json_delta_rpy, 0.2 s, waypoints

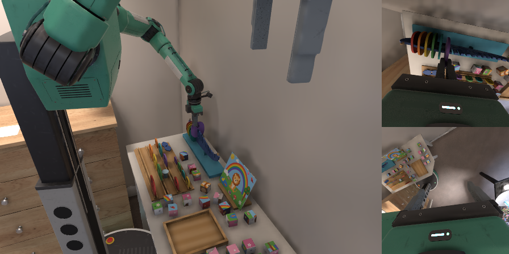R 420 -550 800, 0 0 -100, 0 -100 0, 110. L 434 389 160, 0 0 -100, 25 -97 0, 5. Base. Camera 292 -847 889, 8 85 -52, 99 -11 -2

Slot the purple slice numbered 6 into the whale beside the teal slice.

{"left": {"position": {"x": 0.1, "y": 0.0, "z": -13.8}, "rotation": {"roll": -0.2, "pitch": 0.1, "yaw": 0.0}, "grip": 0.00}, "base": {"forward": 0.1, "left": -0.1, "turn_left": 0.0}}
